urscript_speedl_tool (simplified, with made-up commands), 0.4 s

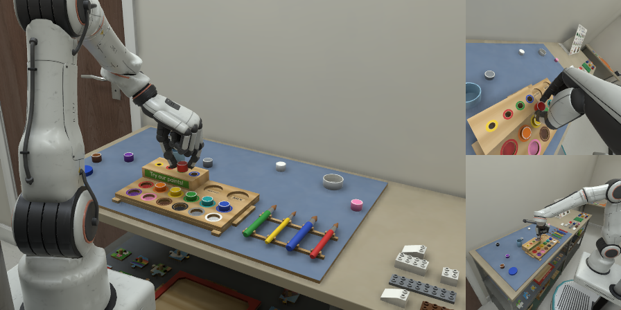R -129 568 1236, 1 100 0, 100 -1 -8, 12, tips 21 44 176, 22 89 178, 9 64 89, -14 60 80, -31 59 72. Base. Camera 677, 0 41 91, 100 -1 0

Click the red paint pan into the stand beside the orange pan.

speedl(in_tool([0.023, -0.201, 0.049, -0.01, -0.01, -0.02]), a=5)
rq_move(255)
set_thumb([0.000, 0.000, 0.000])
set_index([0.000, 0.000, 0.000])
set_middle([0.000, 0.000, 0.000])
set_ring([0.000, 0.000, 0.000])
set_little([0.000, 0.000, 0.000])
set_base([0.000, 0.000, 0.000])
